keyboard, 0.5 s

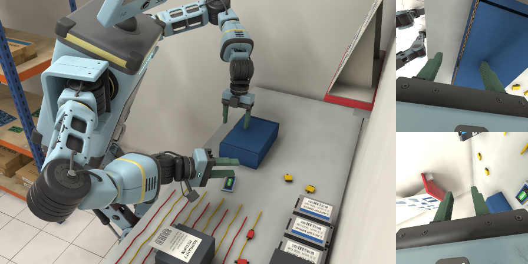R 95 655 767, 95 19 24, -22 97 11, 36. L 138 723 1110, -6 99 -14, 89 -1 -46, 74. Base. Camera 806, 0 57 82, 100 1 0

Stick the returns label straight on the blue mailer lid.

R> a82 f1 s87 k1 e2 l1 L> d73 r45 w8 k9 j5 x73
